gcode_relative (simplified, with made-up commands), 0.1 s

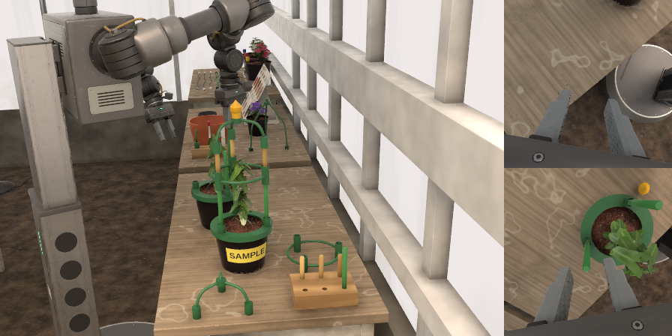R 464 -32 339, 0 0 -100, -89 -45 0, 36. L 368 342 221, 12 -49 -86, -97 -24 0, 40. Base. Camera -304 -1605 805, 44 83 -34, 88 -48 -4

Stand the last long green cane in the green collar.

T1 G91 G1 X4.6 Y-23.4 Z0.6 A0.0 B-0.1 C-2.0 S36.0
